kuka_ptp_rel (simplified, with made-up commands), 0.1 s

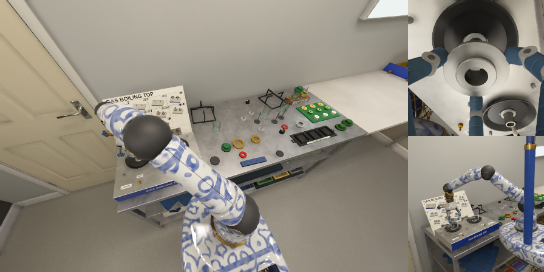R joints -51 41 -20 76 14 66 84, 487 346 1017, 0 0 -100, 59 -81 0, 71, tips 0 -43 147, 38 22 147, -37 22 146. Torso joints 576. Base. Camera 13 129 1595, 61 -20 -77, -31 -95 0

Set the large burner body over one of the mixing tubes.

PTP_REL {A1 -0.08, A2 0.41, A3 0.09, A4 -0.10, A5 0.06, A6 -0.30, A7 0.15}
GRIP(55.7)
